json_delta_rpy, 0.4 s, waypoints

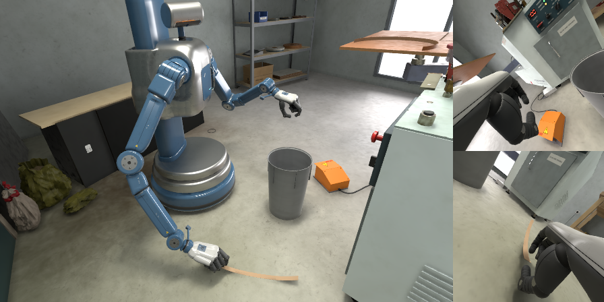R 356 -652 29, 34 0 -94, 94 0 34, 21, tips 24 37 155, 24 97 157, 9 62 105, -14 57 94, -30 55 84. L 696 168 529, 36 -5 -93, -86 37 -35, 11, tips 25 -43 155, 25 -90 157, 9 -62 105, -14 -57 94, -30 -56 84. Camera 634 -1419 1204, -22 83 -51, 97 22 -5

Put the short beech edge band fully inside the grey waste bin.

{"right": {"position": {"x": 8.3, "y": 0.7, "z": -7.7}, "rotation": {"roll": -0.1, "pitch": 0.1, "yaw": -0.1}, "index": {"index_x": -0.2, "index_y": -0.1, "index_z": -0.1}, "middle": {"middle_x": 0.0, "middle_y": 0.0, "middle_z": 0.1}, "ring": {"ring_x": -0.4, "ring_y": 0.4, "ring_z": -0.7}, "little": {"little_x": 0.5, "little_y": 0.3, "little_z": -0.3}}, "left": {"position": {"x": 0.1, "y": 0.1, "z": 0.1}, "index": {"index_x": 0.3, "index_y": 0.9, "index_z": -0.1}, "middle": {"middle_x": -0.1, "middle_y": -0.3, "middle_z": 0.1}, "ring": {"ring_x": -0.1, "ring_y": -0.4, "ring_z": -0.7}, "little": {"little_x": 0.2, "little_y": -0.2, "little_z": -0.3}}}
